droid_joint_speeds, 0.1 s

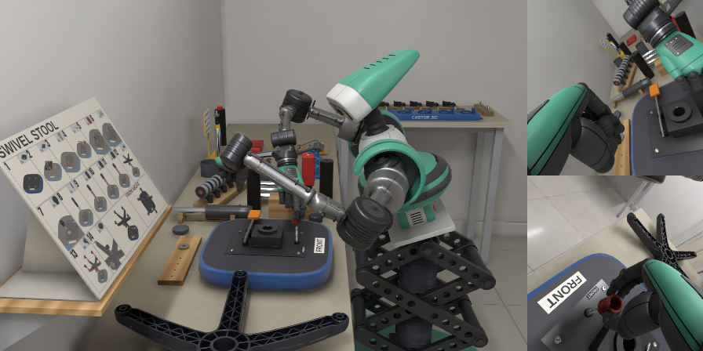R joints 131 7 -96 100 121 -48 -18, 359 198 158, 0 0 -100, -26 97 0, 21, tips 14 29 124, 23 64 125, 6 64 125, -10 43 56, -22 42 51. L joints 86 76 -36 90 134 -90 -53, 507 320 277, 8 -32 -94, -22 92 -33, 0, tips 21 -44 80, 18 -48 125, 7 -44 74, -10 -40 66, -22 -39 59. Torso joints 95. Base. Camera 292 1680 777, 10 -94 -32, -99 -10 -2

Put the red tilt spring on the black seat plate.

[-0.07, 0.02, -0.07, 0.07, -0.10, 0.09, 0.02, 0.94, 0.000, 0.000, 0.000, 0.000, 0.000, 0.000, 0.000, 0.000, 0.000, 0.000, 0.000, 0.000, 0.000, 0.000, 0.000, 0.00, 0.00, 0.00, 0.00, 0.00, 0.00, 0.01, 1.00, 0.000, 0.000, 0.000, 0.000, 0.000, 0.000, 0.000, 0.000, 0.000, 0.000, 0.000, 0.000, 0.000, 0.000, 0.000, 0.000, 0.000, 0.000, 0.00]
